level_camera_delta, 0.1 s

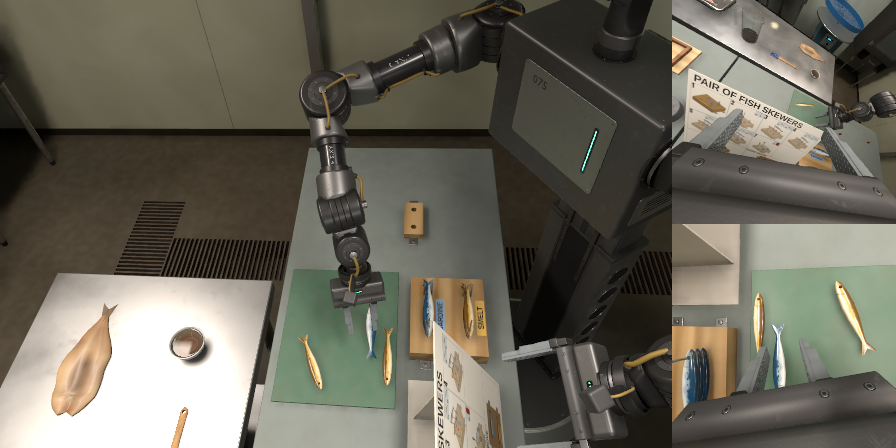R -33 1084 599, 6 92 -39, -99 1 -13, 42. L 188 749 289, -75 64 14, -3 -25 97, 110. Base. Camera 1164, -6 77 64, 100 8 0

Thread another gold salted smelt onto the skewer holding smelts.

R451506470491491499500 L500500500 B500500500
